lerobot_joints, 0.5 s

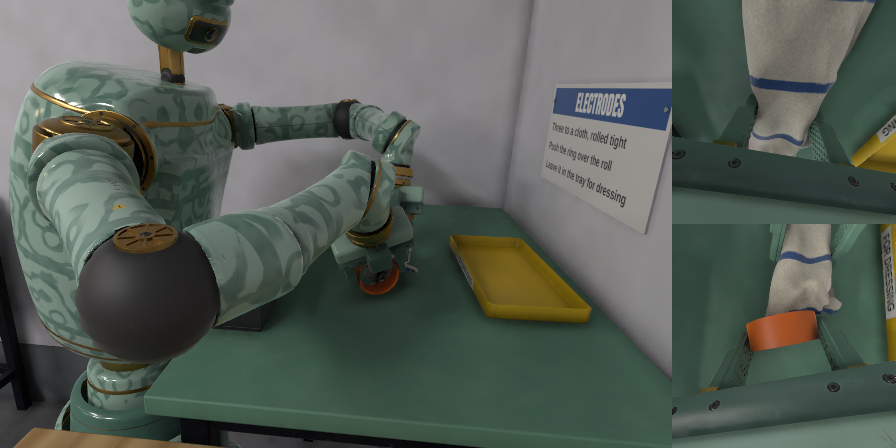R joints 91 56 -77 123 110 -67 -25, 476 -105 905, 15 61 -78, 92 20 33, 67. L joints 109 21 -94 98 125 -84 4, 498 -9 901, -3 -30 -95, 99 -11 0, 51. Torso joints 207. Base. Camera 446 -752 1184, -5 95 -30, 100 6 3
{"right_j1.pos": 91.1, "right_j2.pos": 55.6, "right_j3.pos": -77.4, "right_j4.pos": 123.5, "right_j5.pos": 110.1, "right_j6.pos": -67.4, "right_j7.pos": -24.6, "right_grip.pos": 61, "left_j1.pos": 109.5, "left_j2.pos": 21.3, "left_j3.pos": -93.5, "left_j4.pos": 98.3, "left_j5.pos": 124.6, "left_j6.pos": -84.2, "left_j7.pos": 3.6, "left_grip.pos": 47, "t1.pos": 207.1, "forward.pos": 0.0, "left.pos": 0.0, "turn_left.pos": 0.0}

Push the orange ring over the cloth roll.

{"right_j1.pos": 94.9, "right_j2.pos": 53.5, "right_j3.pos": -82.4, "right_j4.pos": 133.3, "right_j5.pos": 87.2, "right_j6.pos": -70.7, "right_j7.pos": 12.0, "right_grip.pos": 47, "left_j1.pos": 109.4, "left_j2.pos": 21.3, "left_j3.pos": -93.5, "left_j4.pos": 98.2, "left_j5.pos": 124.6, "left_j6.pos": -84.1, "left_j7.pos": 3.5, "left_grip.pos": 38, "t1.pos": 208.5, "forward.pos": 0.0, "left.pos": 0.0, "turn_left.pos": 0.0}
